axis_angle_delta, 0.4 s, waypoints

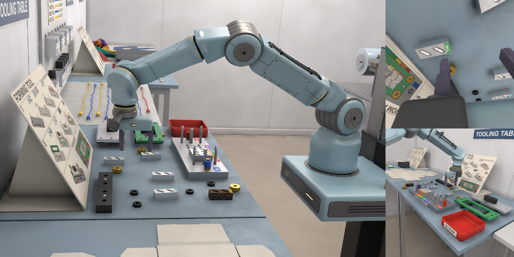R 705 2 60, 0 0 -100, -99 12 0, 67. Base. Camera 748 1255 480, -18 -94 -27, -98 17 7

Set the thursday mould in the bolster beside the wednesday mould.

position: 5.3 -1.1 -0.1; rotation: 0.14 -0.17 0.98 1.4
base: 0.0 -0.1 0.0
